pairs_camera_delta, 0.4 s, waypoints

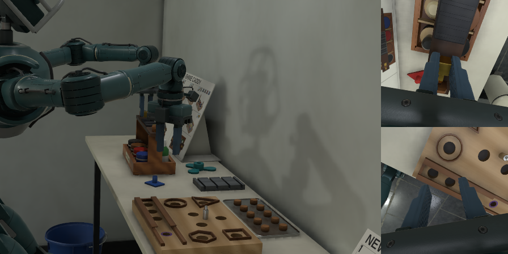R -59 56 1589, -5 98 21, 85 15 -50, 39. L -160 -50 2159, -5 98 20, -97 0 -24, 15. Base. Camera 574, 5 -98 -21

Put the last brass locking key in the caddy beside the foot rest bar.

R: position x=+0 y=+0 z=+0 grip=+1 | L: position x=-1 y=+2 z=+1 rotation rx=+0.0 ry=+0.2 rz=+0.0 grip=-15 | base forward=+0 left=+0 turn_left=+0.0
